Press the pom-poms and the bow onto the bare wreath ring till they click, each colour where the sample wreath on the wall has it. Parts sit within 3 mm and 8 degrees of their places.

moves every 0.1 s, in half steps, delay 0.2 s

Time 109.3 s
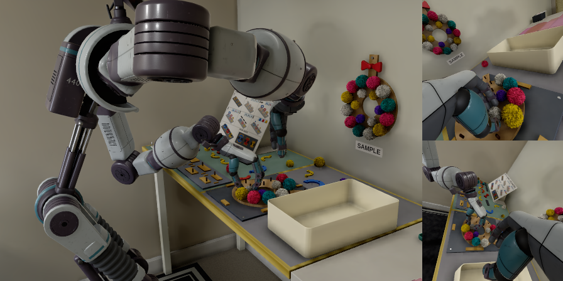C517 R546590525500600500505500600049t521523653i533593654m509593654e486509409 L526643578513598485401514505026t521466653i534419654m509419655e406645643

L500486500m500501500
L500468500
L504446511500498498500m500501500
L506432528500496498500t500501500i500499500m500499500
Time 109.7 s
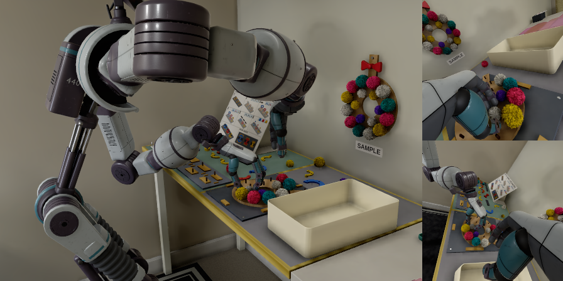C517 R546590525500600500505500600049t521523653i533593654m509593654e486509409 L526642578513598485401514505032t521468653i534416654m509415654e406645643

L512440558502492500500t500504500i500496500m500496500
L516462585504486501500t500508500i500492500m500493500
L519484602504484499500t500508500i500491500m500492500
L519494609504482499500t500506500e489486551
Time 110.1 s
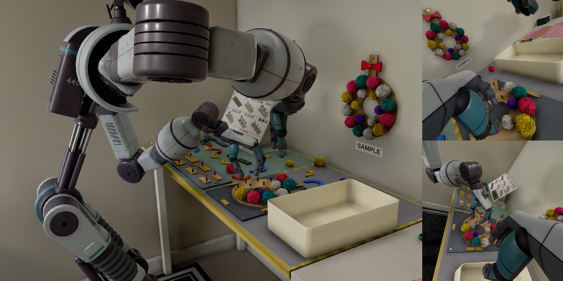C517 R546590525500600500505500600049t521523653i533593654m509593654e486509409 L528630585514598486401515501034t521469653i534415654m509414654e412644645

L517500608506482499500
L517500608506484499500
L511500609504484499500
L501500609505482497500
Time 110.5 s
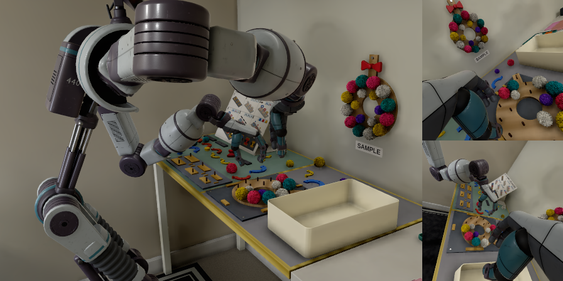C517 R546590525500600500505500600049t521523653i533593654m509593654e486509409 L532628608516598491402515489050t521477653i534406654m509407655e411641654

L489500606507482497500
L479498606506484499500
L469498604506484499500e449480546
L459500602506482499500
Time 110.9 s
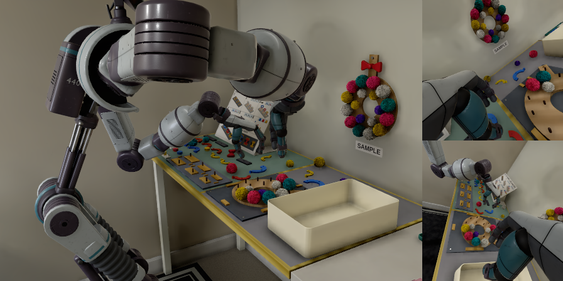C517 R546590525500600500505500600049t521523653i533593654m509593654e486509409 L532628631518598497404517478051t521478653i534406654m509406655e405638663

L448500597506482501500
L441500592506484501500
L436500586506484499500
L431500583504482499500
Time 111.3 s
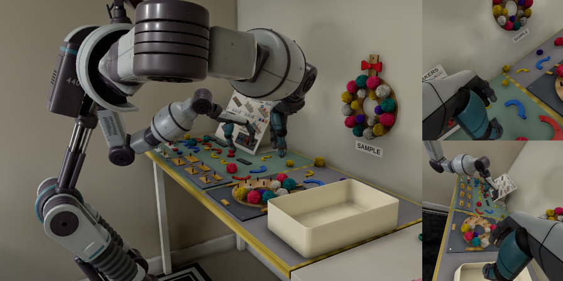C517 R546590525500600500505500600049t521523653i533593654m509593654e486509409 L524628653518598502407518466051t521478653i534406654m509406655e392634672

L427500580506482501500
L429500581506484501500e419468523
L429500581506484501500e419466523
L429500583506482501500e421466515
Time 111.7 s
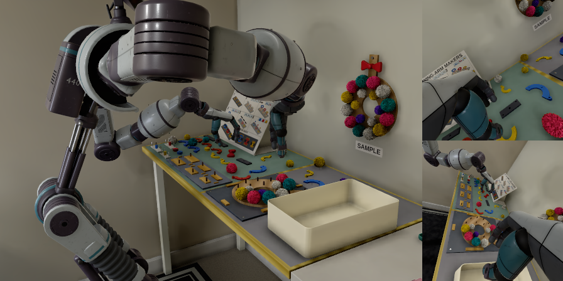C517 R546590525500600500505500600049t521523653i533593654m509593654e486509409 L509628672518598508412519456051t521478653i534406654m509406655e374629677

L429500583506482501500
L429498583505484503500
L429500581505484503500
L429500581506482501500
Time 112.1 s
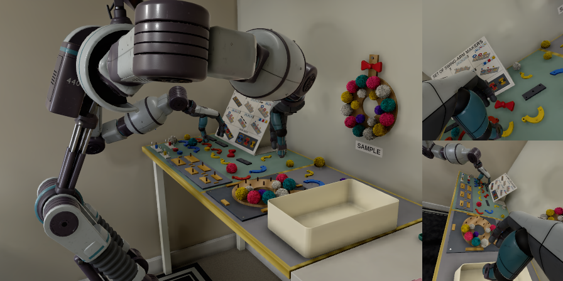C517 R546590525500600500505500600049t521523653i533593654m509593654e486509409 L494628690516598513419521446051t521478653i534406654m509406655e356622680

L429500583506482501500
L429500583505482503500
L429500583505482503500
L431502583505484503500e448474486
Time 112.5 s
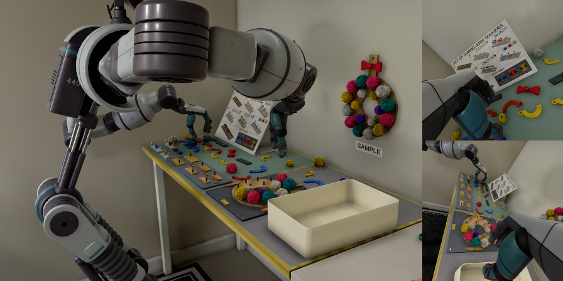C517 R546590525500600500505500600049t521523653i533593654m509593654e486509409 L478628708513597518426522437051t521478653i534406654m509406655e341615679

L431500581505484503500e454474486
L429500583505482503500e461480483
L429502583505482503500e465486482
L429502583505482503500e469488483
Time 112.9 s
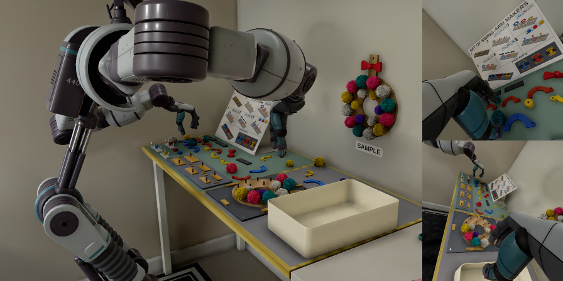C517 R546590525500600500505500600049t521523653i533593654m509593654e486509409 L463628726509597522434522429051t521478653i534406654m509406655e330609676

L434502578505484503500e477490485
L439508571503486503500e481494486
L454516553503488503500e488500487
L472522535504492501500e494506489
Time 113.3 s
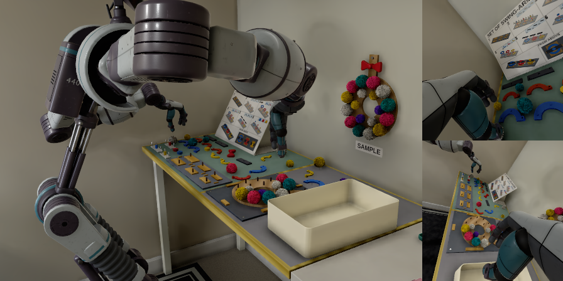C517 R546590525500600500505500600049t521523653i533593654m509593654e486509409 L447628744504596526443524422051t521478653i534406654m509406655e323606673

L486516515502496500500e498506491
L495508503
hold
hold
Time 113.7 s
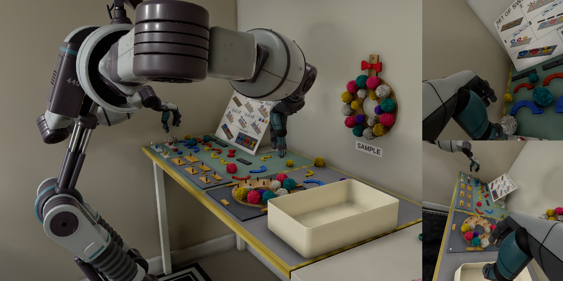C517 R546590525500600500505500600049t521523653i533593654m509593654e486509409 L440632752502596527447524418051t521478653i534406654m509406655e321606670

L502518498
L502538498t500496500i500501500m500502500
L500556500t500493500i500505500m500505500
L500564500m500505500
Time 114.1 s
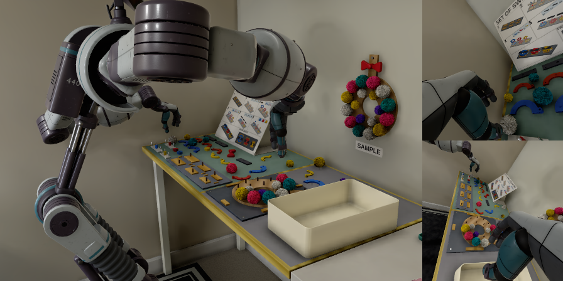C517 R546590525500600500505500600049t521523653i533593654m509593654e486509409 L440633752502596528447524419051t521478653i534406654m509406655e321607670

L500556498t500495500i500504500m500505500
L500536500t500496500i500504500m500505500e503508488
L500518500t500496500i500504500m500505500e501502496
Lt500496500i500504500m500501500e500500498
